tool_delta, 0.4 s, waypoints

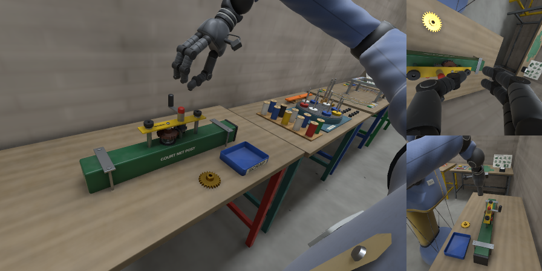R -28 149 557, -47 80 -37, -51 -59 -63, 32, tips 0 -28 177, 15 26 178, -15 26 178. Camera 472, 6 51 86, 99 -11 0

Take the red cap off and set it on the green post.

R483503521519508503501t500500500i500500500m500500500
